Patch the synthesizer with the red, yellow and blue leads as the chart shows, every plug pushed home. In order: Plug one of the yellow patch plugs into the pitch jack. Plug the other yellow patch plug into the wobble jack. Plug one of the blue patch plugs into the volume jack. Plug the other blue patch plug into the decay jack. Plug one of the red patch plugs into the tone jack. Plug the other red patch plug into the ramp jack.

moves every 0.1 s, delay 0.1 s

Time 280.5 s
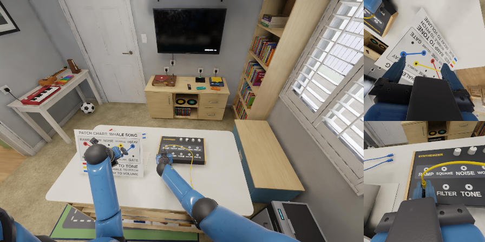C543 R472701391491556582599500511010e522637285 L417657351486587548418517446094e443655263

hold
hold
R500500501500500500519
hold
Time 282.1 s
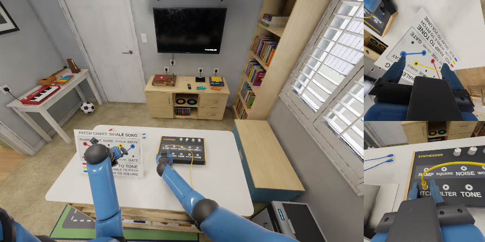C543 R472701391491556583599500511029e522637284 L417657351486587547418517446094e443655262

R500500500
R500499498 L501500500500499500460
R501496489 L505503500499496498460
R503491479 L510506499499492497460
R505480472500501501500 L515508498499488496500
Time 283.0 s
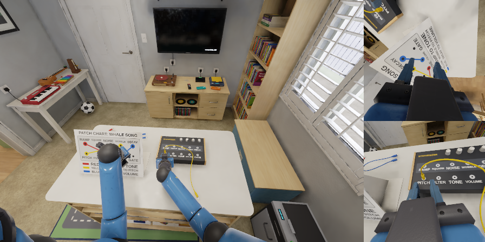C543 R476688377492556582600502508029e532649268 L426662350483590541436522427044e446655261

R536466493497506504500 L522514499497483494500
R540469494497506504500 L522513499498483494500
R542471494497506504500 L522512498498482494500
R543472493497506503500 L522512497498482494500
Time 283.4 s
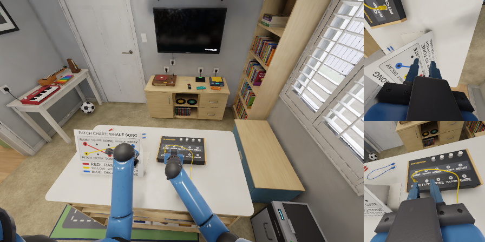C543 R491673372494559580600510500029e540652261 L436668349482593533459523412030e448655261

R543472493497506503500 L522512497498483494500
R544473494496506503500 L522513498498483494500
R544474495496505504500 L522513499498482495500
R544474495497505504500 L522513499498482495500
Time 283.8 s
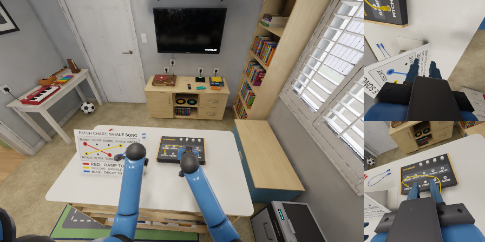C543 R510660369497563577599515491029e546654259 L445674349482595525487523404030e450655263

R544474494497506503500 L522512498498483495500
R544474493497506503500 L522512497498483495500
R544474493497506503500 L522512497498482495500
R544474494497506503500 L522512498498482495500
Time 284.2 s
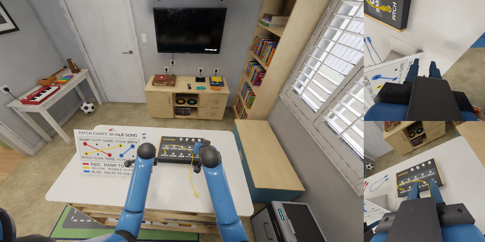C543 R527650366499566575597519484029e550654259 L454679348483597518512520403030e452654265

R544474494497505504500 L522512498498482495500
R544473494498505504500 L522513498498482496500
R543474493498505503500 L523512498498483496500
R534480494498505502500 L522511497497483496500
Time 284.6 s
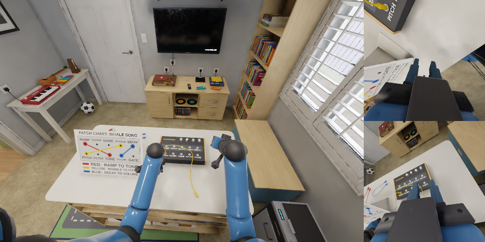C543 R548637363500569572594525476029e553653264 L465685347485598510543515411030e454653268

R524486496 L522511497497482496500
R513492498499502501500 L522511497497482496500
L521510497496482496500
L521510497496482496500
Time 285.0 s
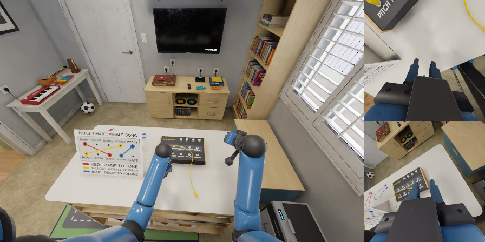C543 R559631361502571570592527471029e556651269 L475690346489599502566509425030e456652271

L522510497496483497500
L521509496495483497500
L521508496494482497500
L521507496494483498500
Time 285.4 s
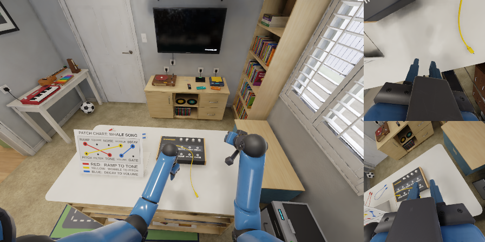C543 R559631361502571570592527470029e557651270 L485695344495600493584501446030e459651275

L521506496494483499500
L520505496493483499500
L520505495492483499500
L520505495492483499500
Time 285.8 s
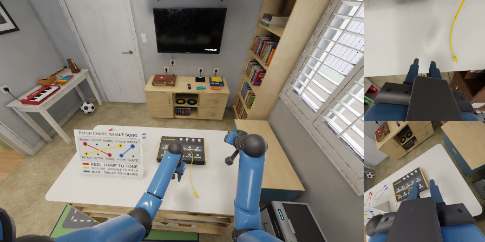C543 R559631361502571570592527470029e557651270 L494698342500598482595495470030e463648280

L519504495492484499500
L519503495491484499500
L519503495491484500500
L519503494491484500500
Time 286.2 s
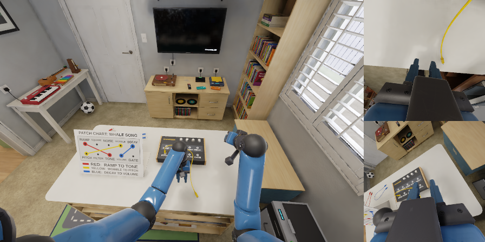C543 R559631361502571570592527470029e557651270 L502700341506596472599492493030e466646285

L519502494491484500500
L518502494491484500500
L518502495491485500500
L518503495490485500500
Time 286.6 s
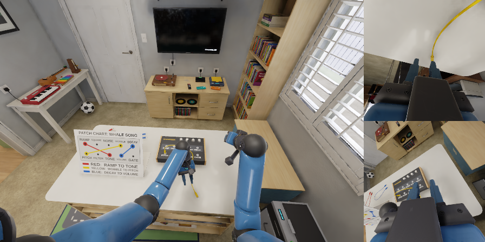C543 R559631361502571570592527470029e557651270 L511701338515590460597494522030e468643289

L517502495490485500500
L514501496493487500500
L510500497495491500500
L504500498497496500500
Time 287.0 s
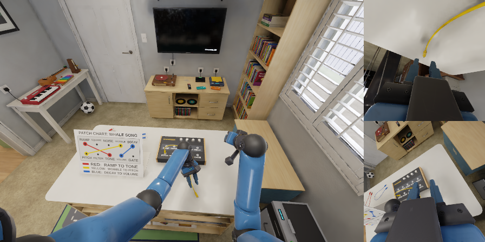C543 R559631361502571570592527470029e556651269 L519703336524584452590499543030e470640293

L501500500
R500499500 L500500500
hold
hold
L501513492500502500500
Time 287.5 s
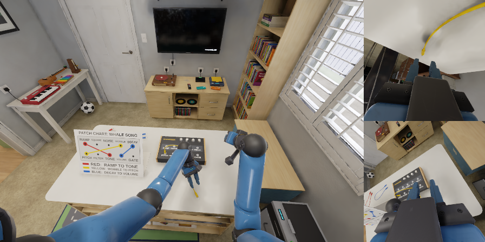C543 R559631361502571570592527470029e557651270 L520703335526583450588500547030e471640293

L502526485500504500500
L504529483
L506525485
L504519490
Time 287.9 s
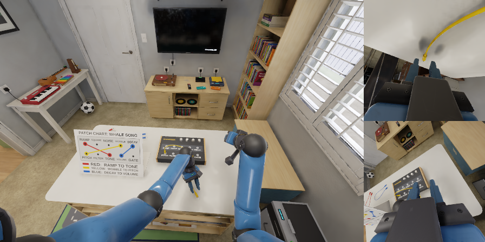C543 R559631361502571570592527470029e557651270 L521712330524583449590500543030e472640292

L502512496
L501506499
hold
hold
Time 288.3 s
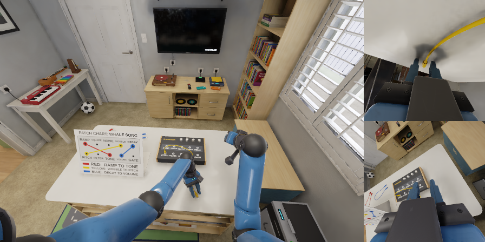C543 R559630361502571570592527470029e557651270 L522717328524583449590500543030e473640292

hold
L500503500500500500470
hold
hold
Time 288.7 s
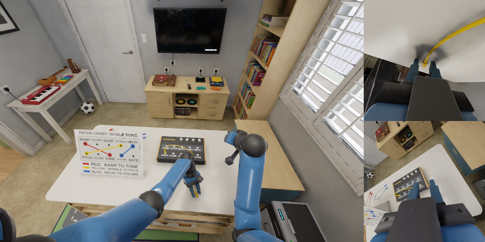C543 R559631361502571570592527470029e557651270 L522717328524583449590500543030e473640292

hold
hold
hold
hold
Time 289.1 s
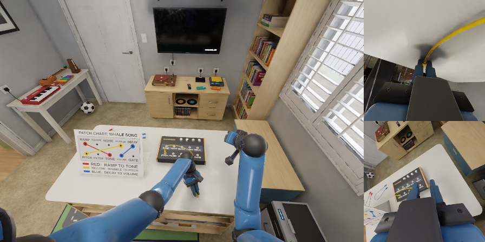C543 R559630361502571570592527470029e557651270 L522717328524583449590500543011e473640292

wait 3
L500491501501500501500
L500479505504501501500
L500474516510502502500
L498476525515503504500
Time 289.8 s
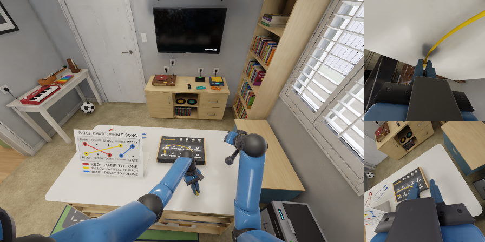C543 R559631361502571570592527470029e556651269 L522711330523586454591499542011e472642289

L498480529517504505500
L498484530518504505500
L499487531518503505500
L499488530518503505500
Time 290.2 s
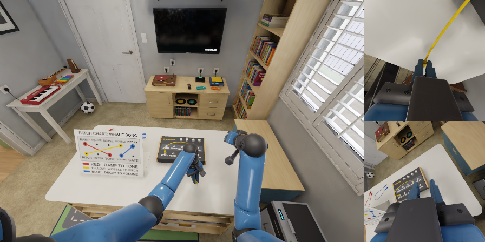C543 R559630361502571570592527470029e557651270 L521703343514596477593495537011e472642288

L498488530519504505500
L497488530519504505500
L498489529518503504500
L498489529518503504500
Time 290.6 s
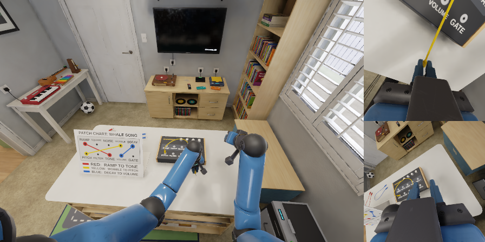C543 R559631361502571570592527470029e557651270 L520698356507600504595493530011e474642287

L498489529519503505500
L498489529519504505500
L498489529519504505500
L497489529518503505500
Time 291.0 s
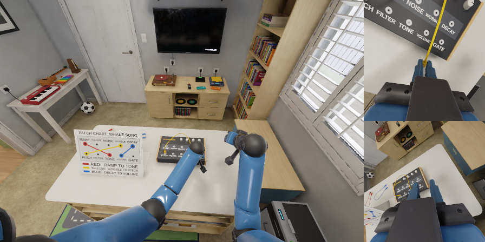C543 R559631361502571570592527470029e557651270 L519693370501595531597492522011e474643285

L497489529518503504500
L497490529519504504500
L497491528519504504500
L497491528518504504500
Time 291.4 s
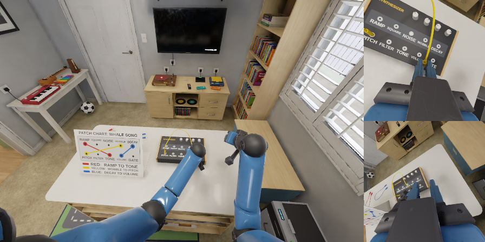C543 R559631361502571570592527470029e557651270 L518688383497582557599494515011e475644284

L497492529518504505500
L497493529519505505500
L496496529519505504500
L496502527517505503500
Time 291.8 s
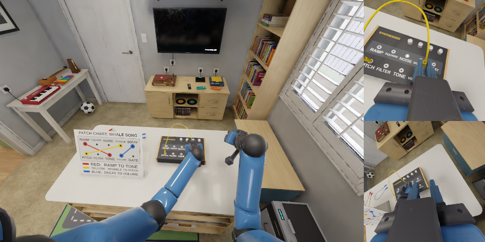C543 R559631361502571570592527470029e557651270 L517685396496563577600498506011e474644284

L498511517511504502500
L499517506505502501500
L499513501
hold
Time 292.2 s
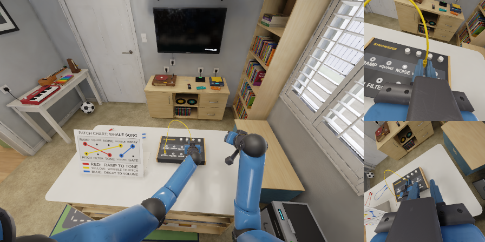C543 R559631361502571570592527470029e557651270 L516690402498552586600500502011e474643286

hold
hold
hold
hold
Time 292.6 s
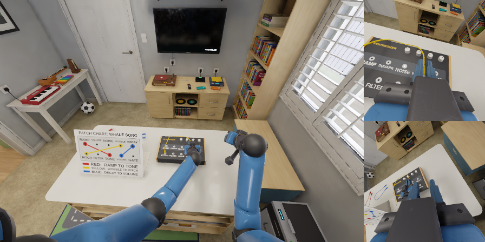C543 R559631361502571570592527470029e557651270 L516690402498552586600500502011e474642286

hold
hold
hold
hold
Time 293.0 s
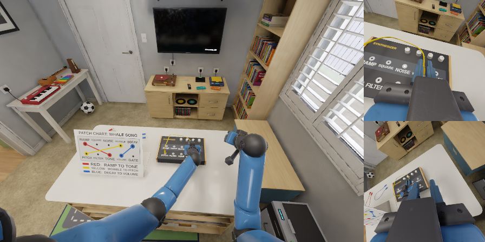C543 R559631361502571570592527470029e557651270 L516690402498552586600500502011e474642286

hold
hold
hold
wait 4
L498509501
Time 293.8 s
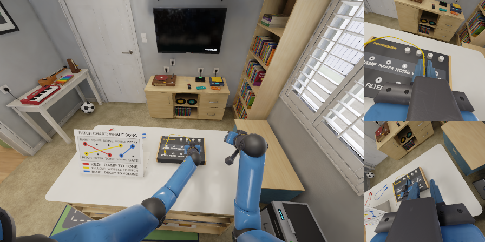C543 R559631361502571570592527470029e557651270 L516690402498552586600500502011e474642286

L496517502
L497516501
L499512500
L500509499
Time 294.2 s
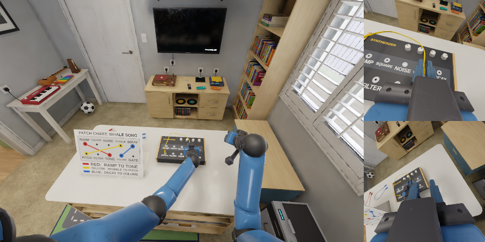C543 R559631361502571570592527470029e557651270 L515696403498552586600500502011e475641288

L500506499
L500506500
L500505500
L500503500
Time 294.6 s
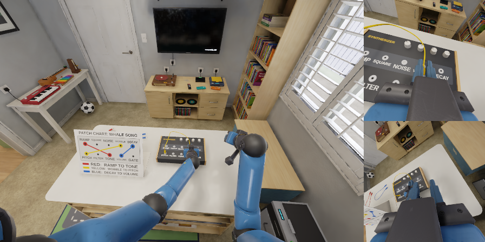C543 R559631361502571570592527470029e557651270 L515699403498552586600500502011e476640289

hold
hold
hold
L500504499
L500509499
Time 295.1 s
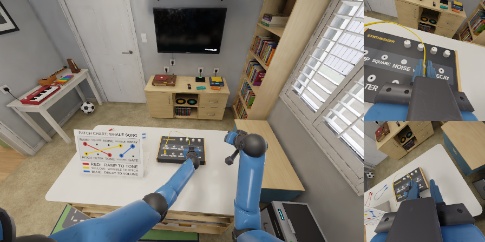C543 R559631361502571570592527470029e557651270 L515700403498552586600500502011e476640290

L500509500499500500500
L499511501496500500500
L499512501494500500500
L499511501493500500500
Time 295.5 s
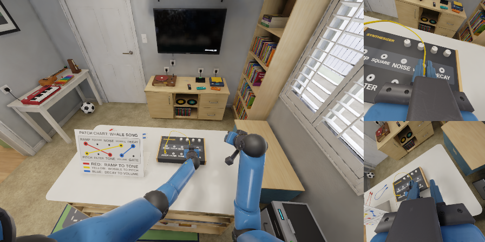C543 R559630361502571570592527470029e557651271 L516701404498552585600500502011e478639293

L499506501
L499502500499500500500
L499501500
hold
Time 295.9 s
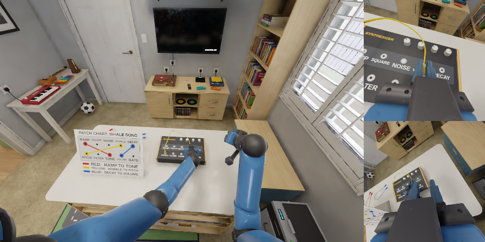C543 R559631361502571570592527470029e557651270 L515701403498556583600500502011e477639292

hold
L499501500499500500519
hold
L500501500500500500500
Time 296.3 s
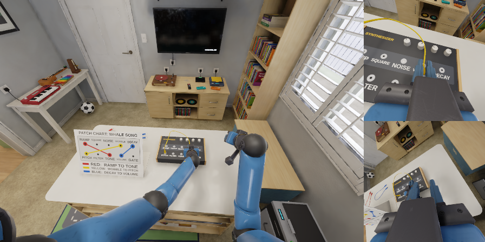C543 R559630361502571570592527470029e557651270 L515701403498556583600500502011e477639292

hold
hold
hold
L500499500
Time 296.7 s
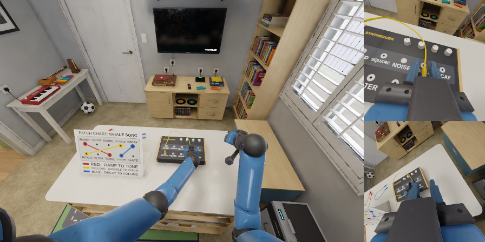C543 R559630361502571570592527470029e557651270 L515702403498556583600500502029e477639291

hold
hold
hold
L500495488
L500489476
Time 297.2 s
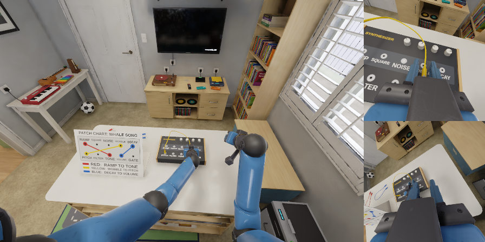C543 R559631361502571570592527470029e557651270 L515701403498556583600500502030e477639291

L495481468500497497500
L489473466501494494500
L482476471501491490500
L476482479502489487500
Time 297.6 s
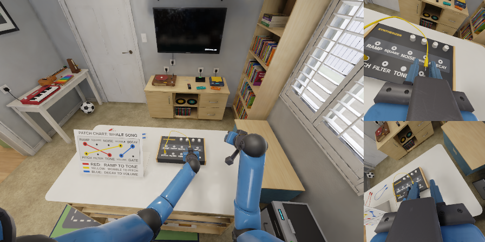C543 R559631361502571570592527470029e557651270 L513693390497556583600496506030e469648277

L474487484502487486500
L473489487502487486500
L473490488502487486500
L473491487502487486500
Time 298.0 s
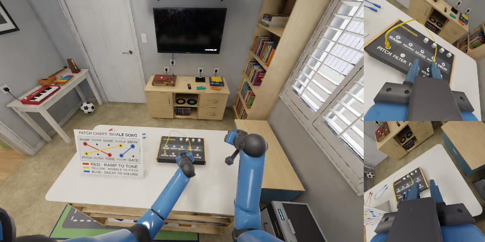C543 R559631361502571570592527470029e557651270 L502687382494555583594475523030e462653266

L472491488502487487500
L472492489502487487500
L473494490501487486500
L472495491502487486500
